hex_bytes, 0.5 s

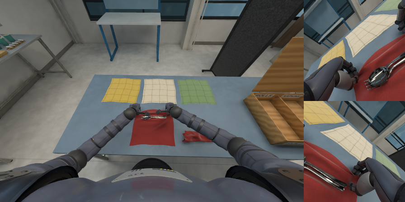R 124 701 395, -1 100 3, -1 -3 100, 29, tips 15 27 123, 21 70 125, 4 72 125, -12 69 122, -28 71 109. L -106 703 391, 1 100 5, -5 5 -100, 0, tips 16 -43 122, 21 -57 124, 4 -58 124, -12 -54 122, -27 -57 110. Base. Head 0 54. Camera 716, 0 81 58, 100 0 0

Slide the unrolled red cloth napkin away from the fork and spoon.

7FE7C07FC7D37F67FEC8F7FE8147FF8007E18088007DB8088007E68007FF7E0800800800800800800800FEC800800800800800800800800800800800800800800800800800800800800
